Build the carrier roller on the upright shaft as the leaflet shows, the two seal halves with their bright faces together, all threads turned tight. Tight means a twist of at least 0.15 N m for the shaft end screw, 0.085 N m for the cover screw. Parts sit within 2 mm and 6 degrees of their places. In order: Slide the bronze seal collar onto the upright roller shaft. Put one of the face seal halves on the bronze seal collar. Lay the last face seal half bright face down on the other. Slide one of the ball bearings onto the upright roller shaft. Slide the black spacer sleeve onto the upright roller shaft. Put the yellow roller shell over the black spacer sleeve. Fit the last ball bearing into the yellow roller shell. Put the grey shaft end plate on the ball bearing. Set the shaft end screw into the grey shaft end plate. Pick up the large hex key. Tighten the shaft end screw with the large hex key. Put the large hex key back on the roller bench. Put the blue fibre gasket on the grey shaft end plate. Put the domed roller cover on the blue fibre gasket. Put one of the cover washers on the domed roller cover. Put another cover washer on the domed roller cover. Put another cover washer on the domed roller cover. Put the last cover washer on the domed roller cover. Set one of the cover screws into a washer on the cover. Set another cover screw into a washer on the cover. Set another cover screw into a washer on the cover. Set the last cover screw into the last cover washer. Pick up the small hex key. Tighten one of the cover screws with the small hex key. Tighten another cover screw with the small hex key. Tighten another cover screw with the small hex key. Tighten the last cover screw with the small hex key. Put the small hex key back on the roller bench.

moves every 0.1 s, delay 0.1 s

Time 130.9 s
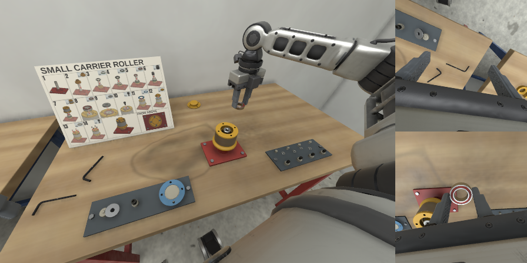C543 R539564358500600501589499545041e599517318 L415557261500600500411500454110e381511198

R465498459
R468504461
R476506470
R484505480
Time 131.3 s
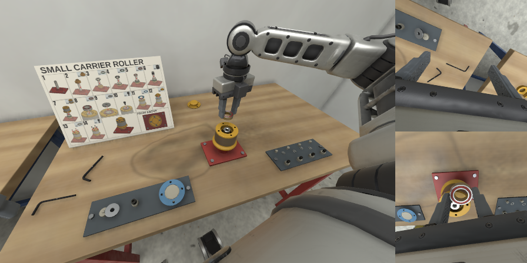C543 R527565342501600501589499545041e595517321 L415557261500600500411500454110e381511198

R493502490
hold
R500500500
hold
R500501498
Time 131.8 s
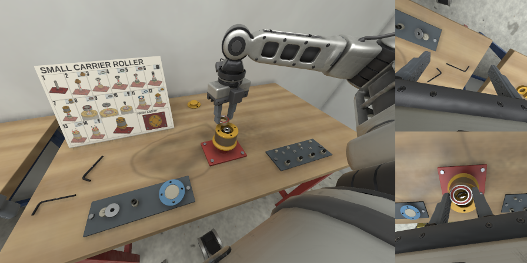C543 R525566340500600500589500545041e594517321 L415557261500600500411500454110e381511198

R505503490
R510506482
R508510485
R504512492
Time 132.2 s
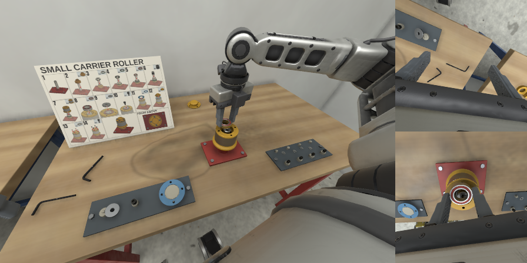C543 R527567335500600500589500545041e598518319 L415557261500600500411500454110e381511198

R501508498
hold
hold
R501502499
R501499499
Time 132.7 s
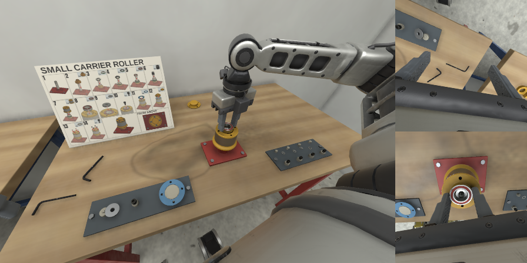C543 R528569334500600501589500545041e598519319 L415557261500600500411500454110e381511198

R500498499
R500498500
R500501500
R500503501
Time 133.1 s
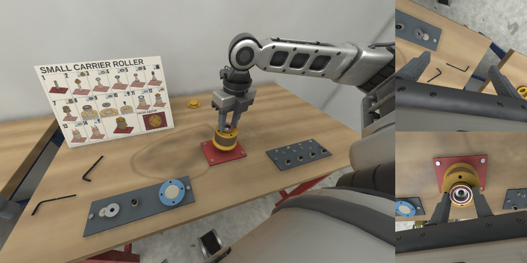C543 R528569334500600500589500545041e598519318 L415557261500600500411500454110e381511198

R500504500
R500504500e499497500
hold
hold
